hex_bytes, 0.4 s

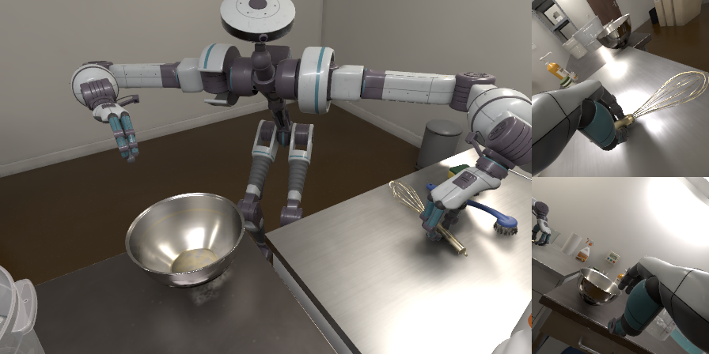R -383 462 814, 31 78 -54, 38 -63 -68, 69, tips 21 13 153, 30 103 155, 6 103 154. L 406 597 638, 0 100 0, 93 0 37, 17, tips 22 -42 151, 30 -77 153, 6 -81 153. Camera 616, -2 56 83, 100 4 0

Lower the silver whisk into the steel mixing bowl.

80080080080080080069D80080080080080080080080080080E7A169F8117F97FFFF28067B87E38038487E98008367F0
